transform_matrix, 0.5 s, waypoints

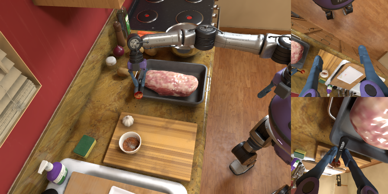R 586 -587 117, 21 37 -91, -83 55 3, 13. L 371 -63 369, 0 0 -100, 0 100 0, 100. Camera 843 87 946, -23 -56 -79, -86 51 -11
right matrix: -0.511 -0.832 0.215 0.586 -0.748 0.554 0.366 -0.587 -0.424 0.026 -0.905 0.117; gripper: 0.013
left matrix: -1.000 -0.002 0.000 0.371 -0.002 1.000 -0.001 -0.063 0.000 -0.001 -1.000 0.369; gripper: 0.100

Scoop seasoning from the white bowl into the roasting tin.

right matrix: -0.509 -0.859 0.052 0.540 -0.847 0.510 0.150 -0.646 -0.156 0.033 -0.987 0.135; gripper: 0.000
left matrix: -1.000 -0.001 0.000 0.372 -0.001 1.000 0.000 -0.063 0.000 0.000 -1.000 0.369
